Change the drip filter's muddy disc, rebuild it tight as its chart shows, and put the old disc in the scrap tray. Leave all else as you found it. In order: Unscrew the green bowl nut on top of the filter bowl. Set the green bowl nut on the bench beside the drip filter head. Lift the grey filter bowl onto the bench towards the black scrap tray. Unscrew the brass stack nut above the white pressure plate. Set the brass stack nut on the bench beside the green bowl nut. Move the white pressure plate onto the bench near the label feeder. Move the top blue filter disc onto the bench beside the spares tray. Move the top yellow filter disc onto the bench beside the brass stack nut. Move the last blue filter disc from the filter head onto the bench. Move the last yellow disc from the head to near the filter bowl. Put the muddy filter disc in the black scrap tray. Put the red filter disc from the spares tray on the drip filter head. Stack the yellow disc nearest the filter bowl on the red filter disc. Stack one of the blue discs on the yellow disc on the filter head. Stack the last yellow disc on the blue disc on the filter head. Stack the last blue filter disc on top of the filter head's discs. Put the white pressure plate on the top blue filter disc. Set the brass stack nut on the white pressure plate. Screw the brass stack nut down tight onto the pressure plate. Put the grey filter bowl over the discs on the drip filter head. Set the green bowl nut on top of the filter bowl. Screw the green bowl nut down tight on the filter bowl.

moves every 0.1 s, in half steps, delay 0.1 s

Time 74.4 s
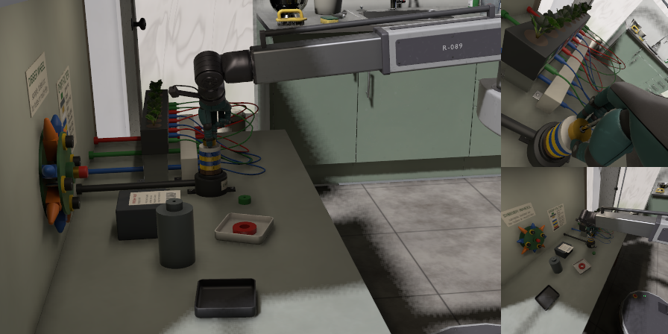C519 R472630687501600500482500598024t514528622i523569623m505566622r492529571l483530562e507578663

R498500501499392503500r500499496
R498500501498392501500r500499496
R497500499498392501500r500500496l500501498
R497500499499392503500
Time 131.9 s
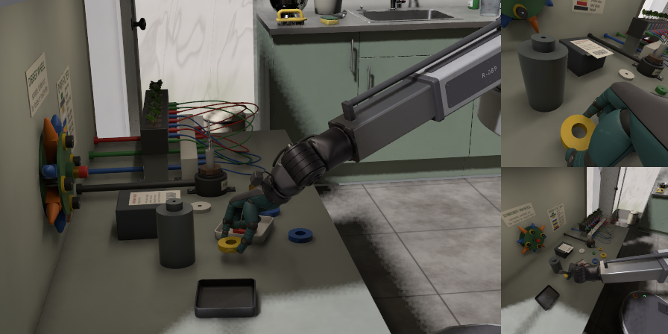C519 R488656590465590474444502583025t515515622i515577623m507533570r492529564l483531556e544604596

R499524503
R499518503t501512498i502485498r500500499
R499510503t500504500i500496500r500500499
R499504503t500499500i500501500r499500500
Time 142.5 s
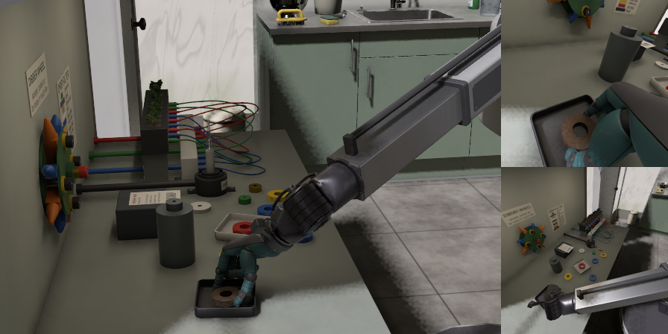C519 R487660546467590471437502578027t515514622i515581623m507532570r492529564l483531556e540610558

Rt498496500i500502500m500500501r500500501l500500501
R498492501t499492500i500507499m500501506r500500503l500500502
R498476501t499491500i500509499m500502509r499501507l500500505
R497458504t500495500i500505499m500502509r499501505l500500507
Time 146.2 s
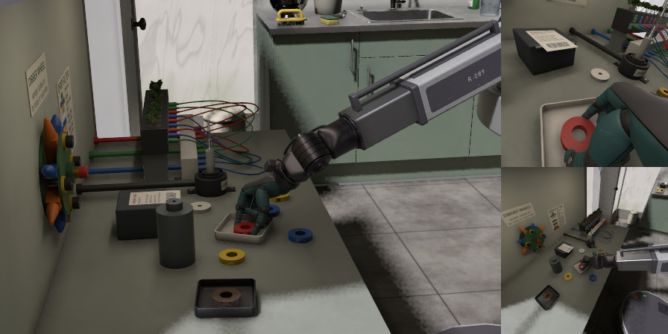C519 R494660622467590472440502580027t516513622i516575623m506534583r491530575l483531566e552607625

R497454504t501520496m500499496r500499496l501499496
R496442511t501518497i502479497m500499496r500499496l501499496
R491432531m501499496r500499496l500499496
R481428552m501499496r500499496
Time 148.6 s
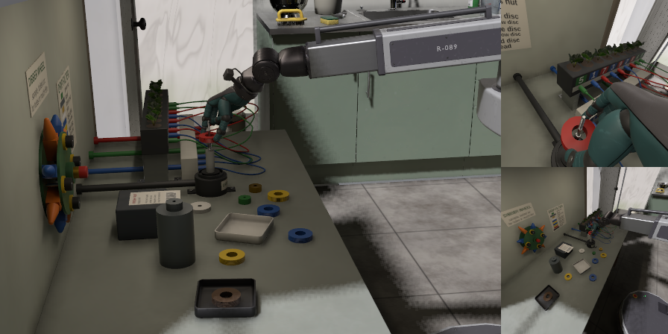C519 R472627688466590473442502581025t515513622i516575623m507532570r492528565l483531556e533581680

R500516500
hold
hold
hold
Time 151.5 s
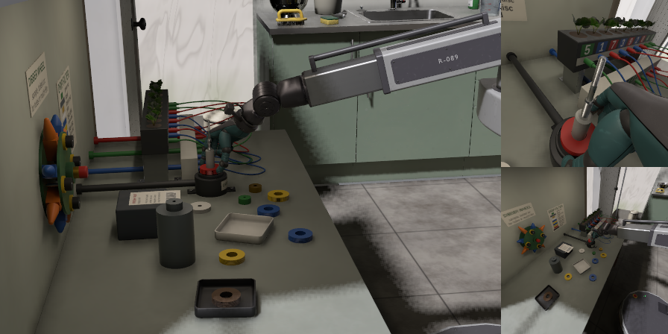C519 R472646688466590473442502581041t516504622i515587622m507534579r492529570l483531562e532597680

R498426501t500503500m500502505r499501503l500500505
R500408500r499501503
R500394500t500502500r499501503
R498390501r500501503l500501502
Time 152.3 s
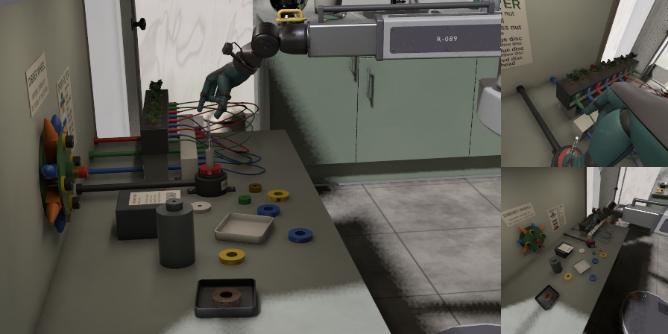C519 R472608686466590473442502581040t515507622i515588622m506536586r491531578l482532570e533563677

R510498417
R514524397
R516542387
R519552384
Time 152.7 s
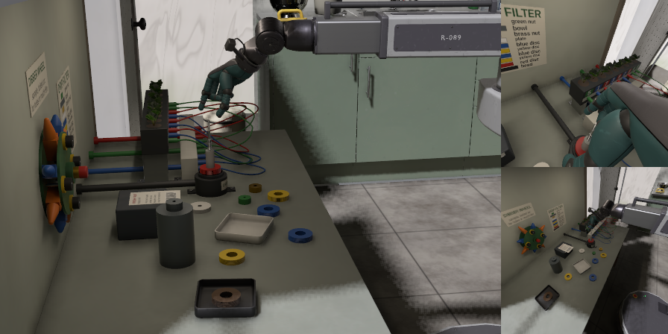C519 R475607671466590473442502581040t515507622i515588622m506536586r491531578l481532570e535564665

R518556382
R518558382499502498500
R517558385
R517558385
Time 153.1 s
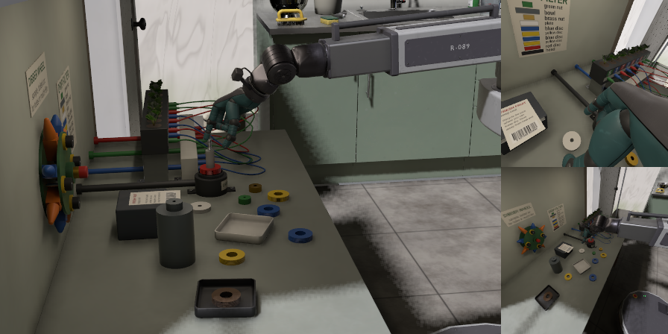C519 R479619645466590474443502582040t515507622i515588622m506536586r491531578l481532570e539573643

R517556385498500501500
R517556385
R517558385
R517558389499500498500
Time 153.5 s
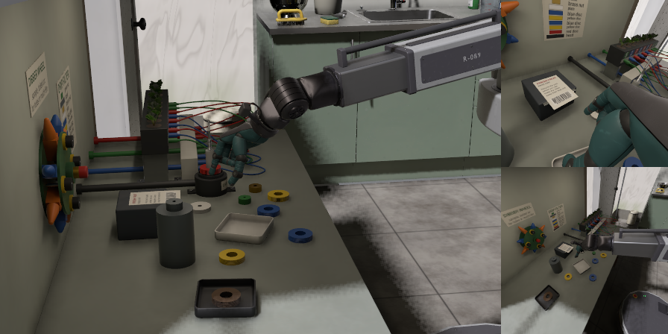C519 R483632619465590474443502582040t515507622i515588622m506536586r491531578l481532570e542584622

R517560394
R514560411
R510556430
R507548456
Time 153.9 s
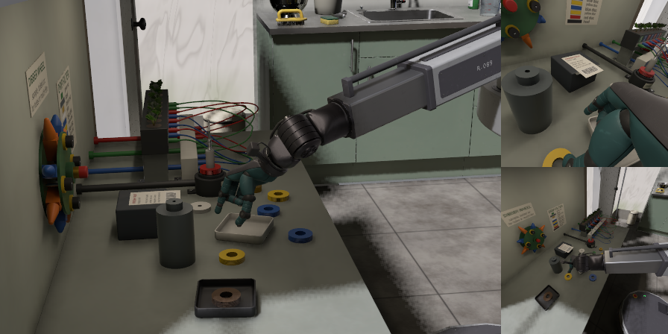C519 R487645596465590474444502583040t515507622i515588622m506536586r491531578l481532570e543595601

R504540476
R500526491
R499510498
hold
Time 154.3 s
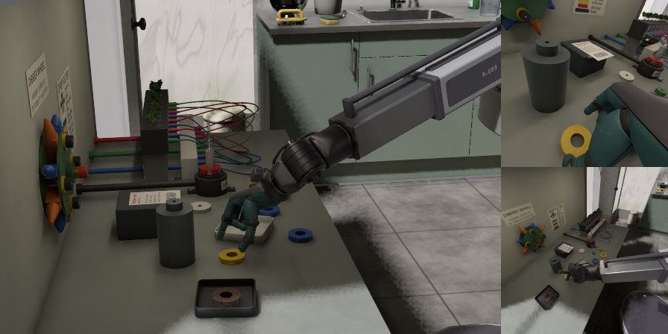C519 R488653589465590474444502583040t515507622i515588622m506536586r491531578l481532570e544603595

hold
R496510502
R496522502
R498528501
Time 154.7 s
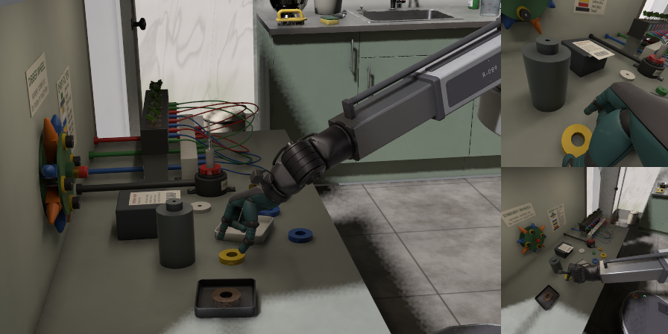C519 R488654589465590473443503582040t515507622i515588622m506536586r491531578l481532570e544604595

R499528503i500499500
R499522503t500504500i500495500
R498516501t500507500i500492500
R498510501t500510500i500490500
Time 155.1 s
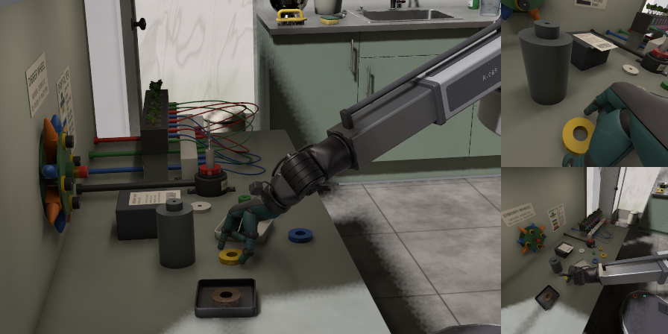C519 R488661589465590473443503582037t515509622i516585623m506536586r491531578l481532570e543609595

Ri500490500
Rt499506500
Rt499497500
Rt500505499i501488499m500499497r500499497l501500498
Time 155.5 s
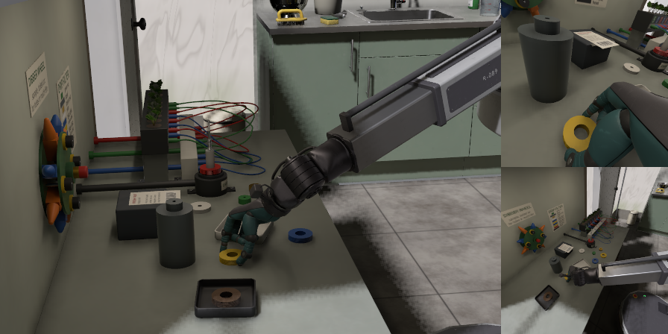C519 R488661589465590473443503582028t516514622i515579623m506536586r491531578l481532570e543610595

Rt500513498i501481498m500498496r500499496l502499496
R500498500t500517497m500498496r500499496
R498484501t500520496i501480497m500498496r500499496l502500496
R497468504t501519496m500498496r500499496l502500496
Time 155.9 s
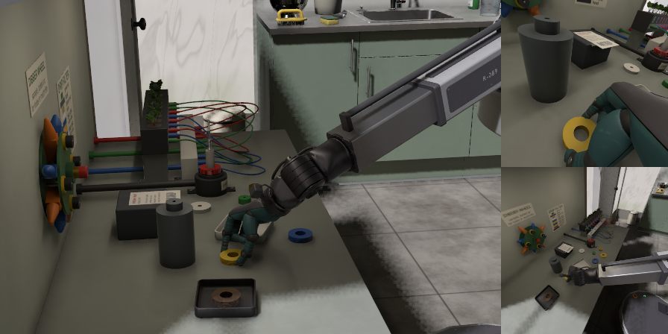C519 R488661589465590473443503582027t516513622i515575623m506535583r492530575l483531567e543610595

R498452514m500499496r500499496
R494444529t501517497i503479497m500499496r500499496l501499496
R491438558m500499496r500499496l500499496
R485436583m500499496r500499496
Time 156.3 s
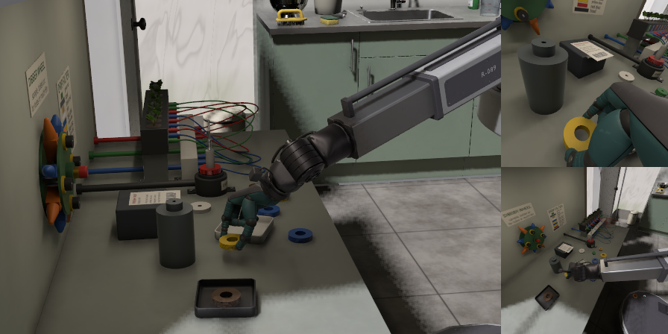C519 R487650594465590473443503582025t515514622i515576623m507533578r492529571l484531561e543598601

R483438602m500499496r500499496l500500498
R481440612m500499496r500500496l500501498
R480442617
R479442620m500500497r500500497
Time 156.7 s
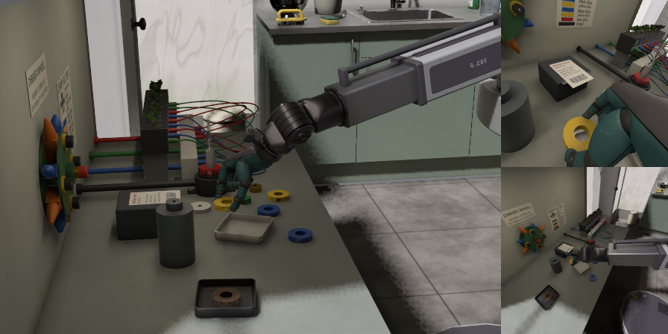C519 R484637616466590473443503582025t515514622i515576623m507532573r492528567l483531558e541587622

R480442622501498502500
R480444619m500501498r500500497
R480444617
R480444619
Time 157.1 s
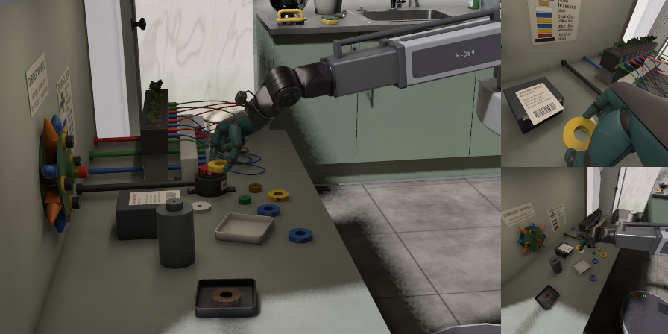C519 R479624642466590473442503581025t515514622i515576623m507532570r492528565l483531557e539576644

R480442619
R480444617500500500500
R480450614
R481458610
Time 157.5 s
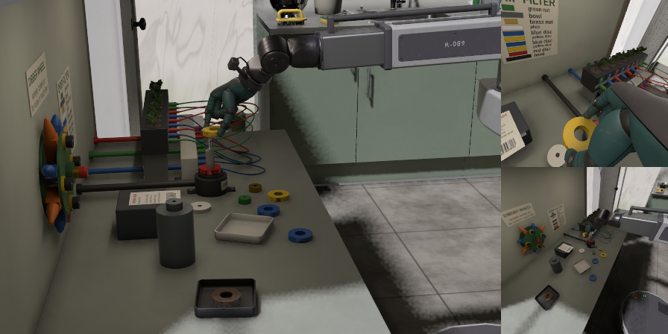C519 R476613664466590472442503581025t515514622i515576623m507532570r492528564l483531557e536568660

R484474595
R488494575
R492520546
R495544522
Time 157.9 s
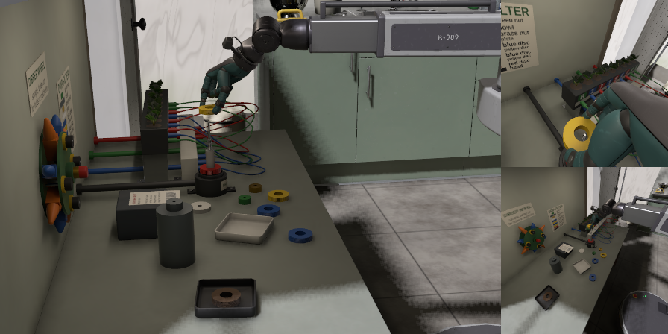C519 R472608686466590472442503581025t515514622i515576623m507532570r492528564l483531557e533565679

R497568508
R498580501
R499574498
R500560500
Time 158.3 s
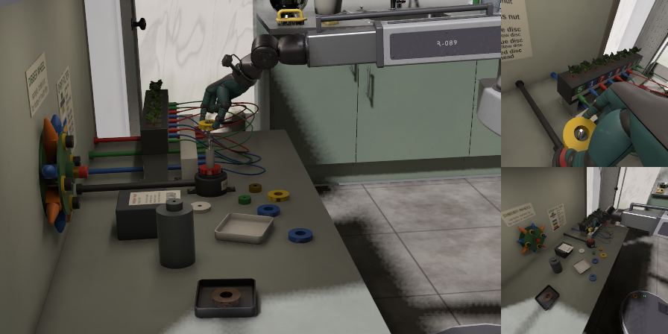C519 R472620688466590473442503581025t515514622i515576623m507532570r492528564l483531557e532575680

R500546500
R500530500
R500516500
hold
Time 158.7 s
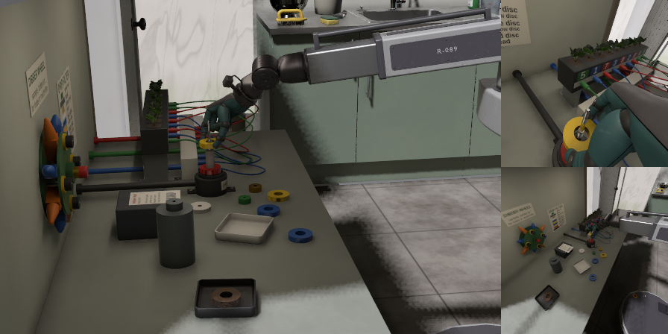C519 R472631687466590473442503581025t515514622i515576623m507532570r492528564l483531557e532584679

hold
hold
R496502502
R496504500
R497506499
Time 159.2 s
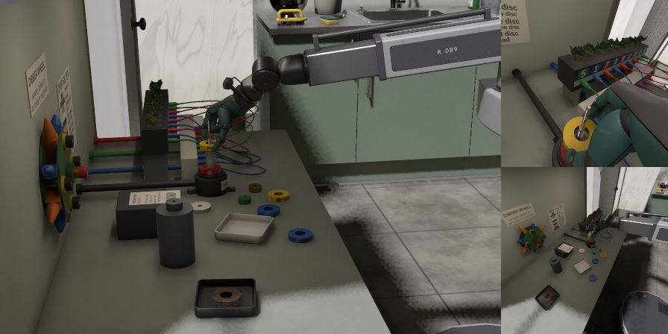C519 R472632688466590473442503581025t515514622i515576623m507532570r492528564l483531557e532584679

R498508501t499517496
R498512501
R498514501
R500520500
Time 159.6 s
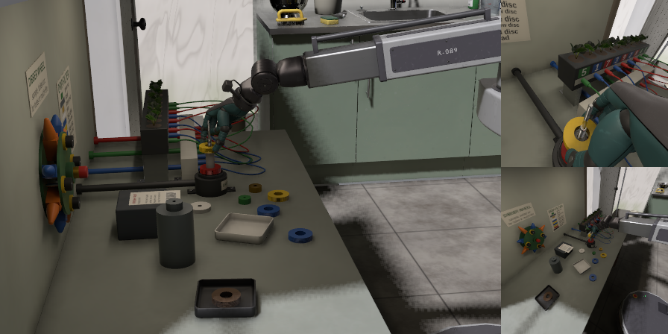C519 R471633688466590473442503581025t514514622i515576623m507532570r492528564l483531557e532586679

R501526502
R500528500t501517497
R498528501
R498528501
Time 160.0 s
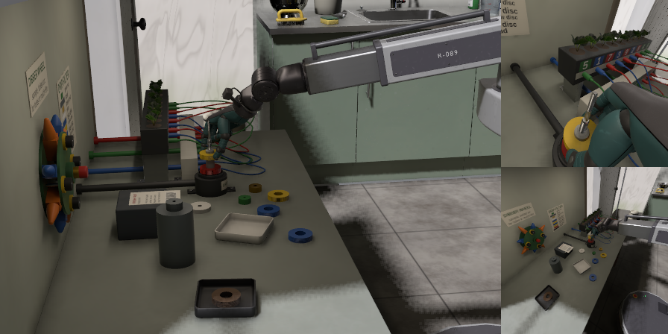C519 R471639687466590473442503581025t514514622i515576623m507532570r492528564l483531557e532591679

R501526502t501513498i501485498
R500520500t500505500i500495500r500500499
R498512501t499500500i500501500r500499500
Rt499500500r499500500
